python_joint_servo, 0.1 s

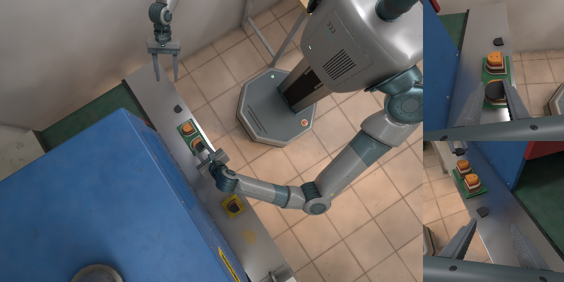R joints 35 69 -49 105 94 -45 -36, 594 -345 135, 39 56 -73, 82 -57 0, 68. L joints 48 26 -56 90 79 -64 -40, 638 -9 105, 7 -69 -72, -100 -10 0, 36. Torso joints 726. Base. Camera 640 79 1143, -6 -8 -100, -84 54 1
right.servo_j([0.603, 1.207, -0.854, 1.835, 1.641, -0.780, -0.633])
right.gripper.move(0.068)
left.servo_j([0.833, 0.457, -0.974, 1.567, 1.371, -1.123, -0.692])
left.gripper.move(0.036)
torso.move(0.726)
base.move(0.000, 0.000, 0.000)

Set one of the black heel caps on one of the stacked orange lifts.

right.servo_j([0.603, 1.207, -0.854, 1.836, 1.640, -0.780, -0.632])
left.servo_j([0.863, 0.401, -0.988, 1.479, 1.422, -1.158, -0.802])
left.gripper.move(0.027)
